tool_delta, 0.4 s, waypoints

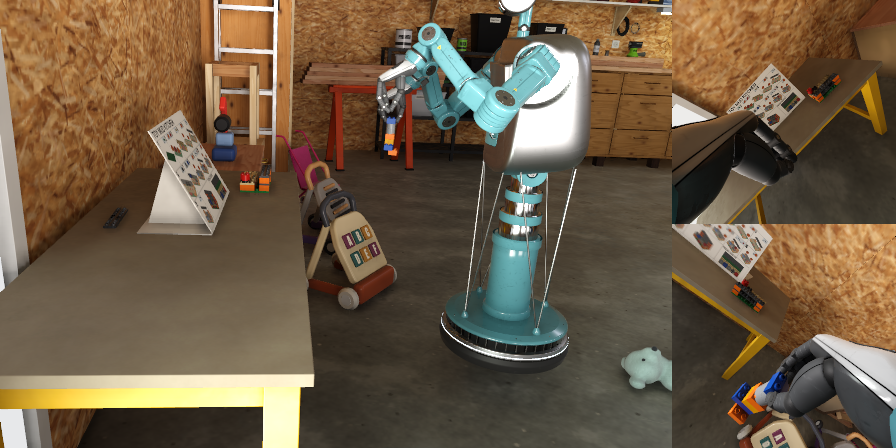R 218 274 2133, -1 100 1, -99 -1 13, 26, tips 17 27 124, 21 68 125, 4 68 125. L 164 185 1688, 0 100 0, 100 0 -1, 0, tips 12 -43 122, 22 -49 125, 4 -51 125. Base. Camera 1223, 1 31 95, 100 -5 0

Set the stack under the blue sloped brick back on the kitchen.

R505503486500501499485t502517495i500487496m500495498 L500500500t500500500i499502499m501501499 B500500500
